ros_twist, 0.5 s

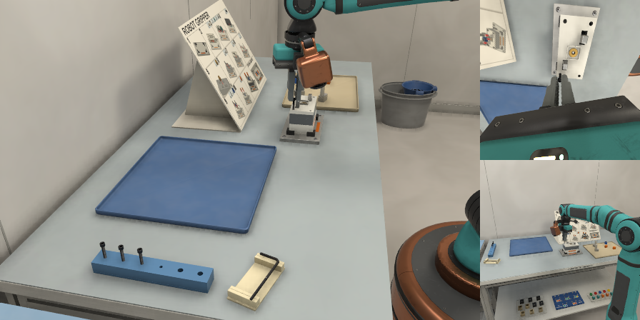R 590 225 111, 4 2 -100, -86 -51 -4, 7. Camera 254 1189 495, 39 -78 -48, -90 -44 -2

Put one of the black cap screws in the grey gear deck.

twist: {linear: {x: 0.000, y: 0.001, z: -0.024}, angular: {x: 0.00, y: 0.00, z: 0.00}}
gripper: {position: 0.000}
